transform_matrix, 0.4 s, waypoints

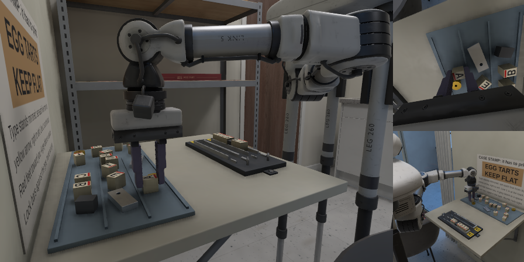R 809 133 34, 1 0 -100, 100 -8 1, 27. Base. Camera 913 515 194, -45 -87 -20, -88 47 -2
matrix: 0.076 0.997 0.008 0.809 0.997 -0.076 0.001 0.133 0.002 0.008 -1.000 0.034; gripper: 0.027
base: 0.000 0.000 0.000

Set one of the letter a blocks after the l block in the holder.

matrix: 0.076 0.997 0.008 0.809 0.997 -0.076 0.001 0.133 0.002 0.008 -1.000 0.047; gripper: 0.017
